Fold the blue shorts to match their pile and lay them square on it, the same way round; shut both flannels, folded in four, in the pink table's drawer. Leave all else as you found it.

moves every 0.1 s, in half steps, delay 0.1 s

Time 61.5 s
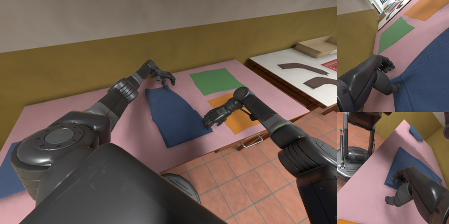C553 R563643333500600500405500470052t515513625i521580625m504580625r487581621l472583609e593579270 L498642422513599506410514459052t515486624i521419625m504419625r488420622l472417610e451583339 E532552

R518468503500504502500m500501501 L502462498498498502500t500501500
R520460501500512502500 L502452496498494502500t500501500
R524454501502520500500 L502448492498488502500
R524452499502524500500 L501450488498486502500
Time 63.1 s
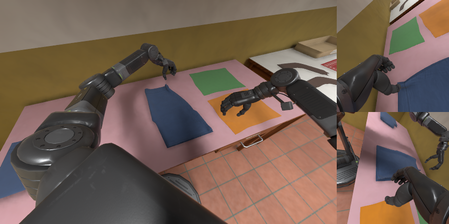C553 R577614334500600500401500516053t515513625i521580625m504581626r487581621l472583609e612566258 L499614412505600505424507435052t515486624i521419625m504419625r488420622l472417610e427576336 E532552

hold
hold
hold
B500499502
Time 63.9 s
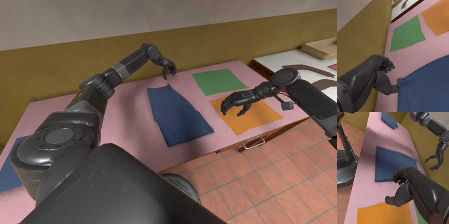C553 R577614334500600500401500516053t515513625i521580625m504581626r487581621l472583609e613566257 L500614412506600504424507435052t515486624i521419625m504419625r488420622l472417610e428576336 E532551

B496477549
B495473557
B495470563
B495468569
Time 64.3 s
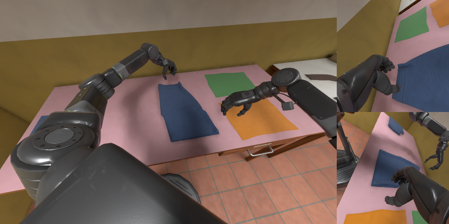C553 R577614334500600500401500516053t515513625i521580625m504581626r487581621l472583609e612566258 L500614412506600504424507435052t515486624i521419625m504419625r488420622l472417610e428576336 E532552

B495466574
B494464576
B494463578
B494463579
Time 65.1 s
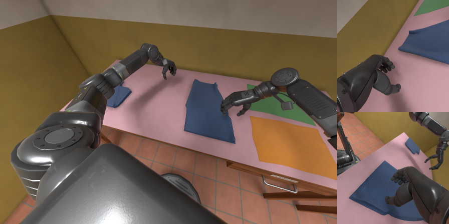C553 R577613334500600500401500516053t515513625i521580625m504581626r487581621l472583609e612566258 L499614412506600504424507435052t515486624i521419625m504419625r488420622l472417610e428576337 E532552

B495473559
B496476552
B496479544
B497484534
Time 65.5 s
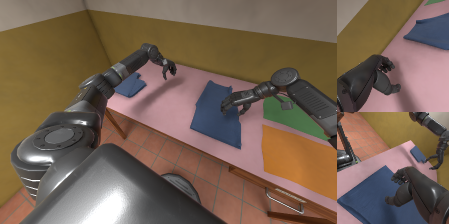C553 R577614334500600500401500516053t515513625i521580625m504581626r487581621l472583609e611566258 L499614412506600504424507435052t515486624i521419625m504419625r488420622l472417610e427576337 E532552

B498489524
B499494514
hold
hold
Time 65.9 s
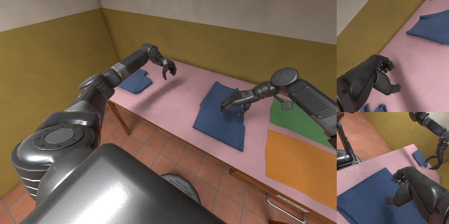C553 R577614334500600500401500516053t515513625i521580625m504581626r487581621l472583609e611566259 L499614412506600504424507435052t515486624i521419625m504419625r488420622l472417610e427576337 E532552

hold
hold
hold
E499500
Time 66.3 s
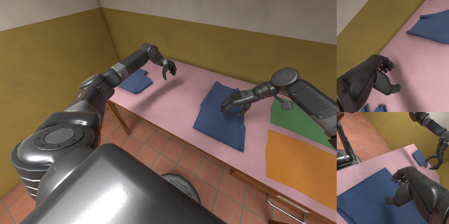C553 R577613334500600500401500516053t515513625i521580625m504581626r487581621l472583609e612566258 L499614412506600504424507435052t515486624i521419625m504419625r488420622l472417610e427576336 E532552

E486497
E460490
E432483
E418479
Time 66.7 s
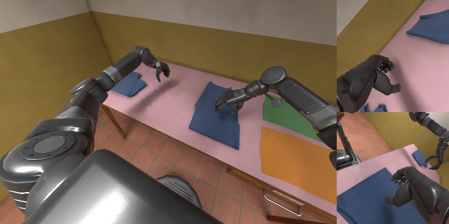C550 R557614346500600500400500498053t515513625i521580625m504581626r487581621l472583609e605567277 L466614408505600505437507422052t515486624i521419625m504419625r488420622l472417610e410577321 E521549

E426481
E451488
hold
hold
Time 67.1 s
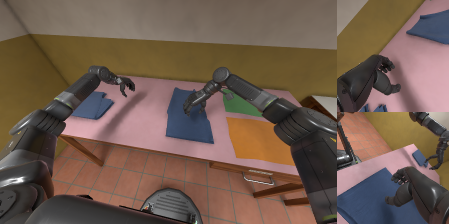C547 R531615354500600500403500477053t515513625i521580625m504581626r487581621l472583609e593568298 L430615396503600506455507411052t515486624i521419625m504419625r488420622l472417610e393578299 E509546

hold
hold
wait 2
R504498500500504500500t500497500i500504500m500503500r500503500l501502500 L508496496t500504500i500497500m500497500r500496500l500496500
R508498504500510500500t500491500i500509500m500509500r500509500l500508499 L518496495500498500500t500509500i500491500m500491500r500490500l500491499
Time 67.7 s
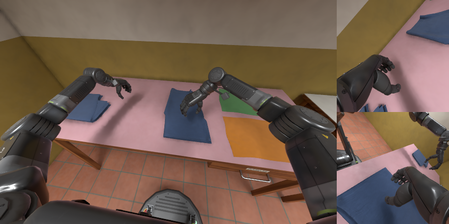C547 R531615355500600500403500477054t515513625i521581625m504581626r487582621l472584609e593568298 L429615396503600506456507411053t515487624i521419626m504419625r488419622l472416610e392578298 E509546

R514498507500518500500t500488500i500512500m500512500r500512500l500511498 L530498493498496500500t500512500i500488500m500488500r500487500l500489497
R519498511500526502500 L538498490498496498500
R523500515498532502500 L545498488498496498500t500505500
R523500515498534502500 L549500488498494500500
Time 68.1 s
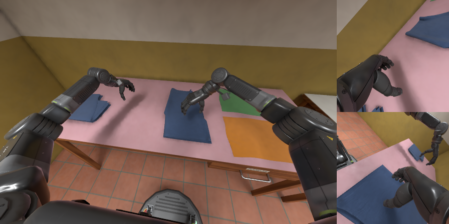C547 R534616358499600498400499497077t515501625i521593625m504593626r487593622l472595607e596568296 L437616395504600505458506409077t515499624i521407626m504407625r488406622l473408608e394579299 E509546

R523500517498536502500 L549500488498494500500
R521502517500536502500 L552500490498494498500
R521502515500536500500 L551500488498494498500
R521502515500536500500e519494487 L551502488498494500500
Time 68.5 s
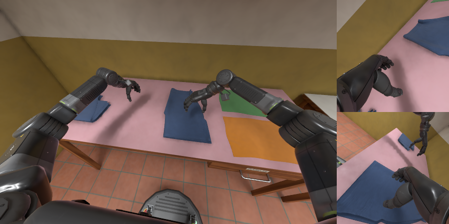C547 R537616362498600498402499519078t515501625i521593625m504593626r487593621l472595607e600569294 L446616394505600504462505408078t515500624i521407626m504407625r488406622l473408608e397580302 E509546

R521502515498536502500e517492487 L549502488498494500500
R521504515498536502500 L549502488498494498500
R519506513498536502500 L548504490498494498500
R519506513500536500500 L547506488498494498500
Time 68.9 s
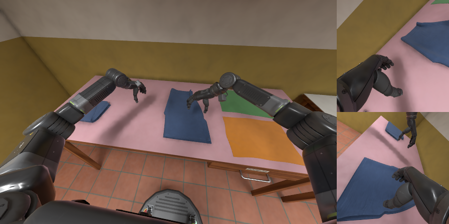C547 R541618365497600497410498543078t515501625i521593625m504593626r487593621l472595607e603568292 L456618392505600502466504406078t515500624i521407626m504407625r488406622l473408608e401582304 E509546

R519506513500536500500 L547506488498494500500
R517506513500536500500 L547506488498494500500
R517508513498538502500 L548508490498494498500
R515508511498536502500 L546508490498494498500
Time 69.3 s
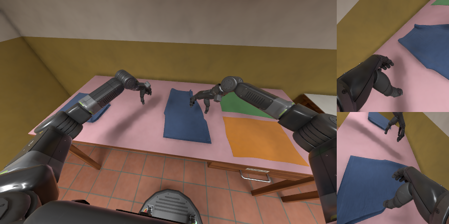C547 R544619369495600497424498564078t515501625i521593625m504593626r487593621l472595607e606567290 L465619391506600501470503405078t515500624i521407626m504407625r488406622l473408608e406584306 E509546

R515510511500536502500e508490496 L545508488498494498500
R515508511500536500500 L545508488500494500500
R513510511498536500500 L543510488498494500500
R513512511498536500500 L543512488498494498500e527504511
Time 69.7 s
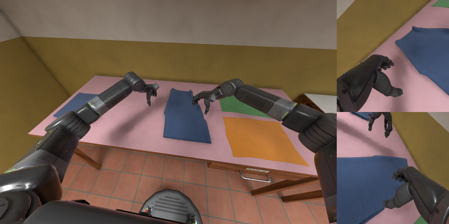C547 R547622372494600497442499582078t515501625i521593625m504593626r487593621l472595607e607566289 L474622390507600500474502403078t515500624i521407626m504407625r488406622l473408608e411586309 E509546

R511512512500538502500 L544512490498494498500
R510512510500538502500 L544512490498494498500
R510512510498538502500 L542512490498494500500
R508514510498536500500 L541516488498494500500
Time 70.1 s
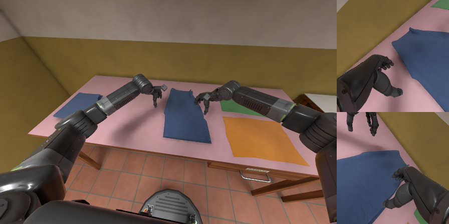C547 R549625374492600498465499594078t515501625i521593625m504593626r487593621l472595607e607565289 L483625388508600499479500402078t515500624i521407626m504407625r488406622l473408608e417587311 E509546

R508518510500536500500 L542518490498494498500
R508524510500536502500e488506509 L542524490500494496500
R508538508500536504500e486514509 L539536488500494496500
R506548508500536504500 L537550488
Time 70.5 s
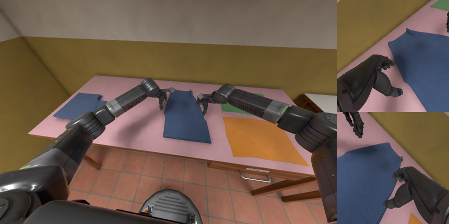C547 R550630377490600499489500599078t515501625i521593625m504593626r487593621l472595607e605567291 L492630387510599498483500401078t515500624i521407626m504407625r488406622l473408608e423590311 E509546

R504556506500534502500 L534554490500496498500
R504550506500530502500 L532550491500496496500
R502540502500522502500 L522540493
R502526502502516502500 L514526495500498498500
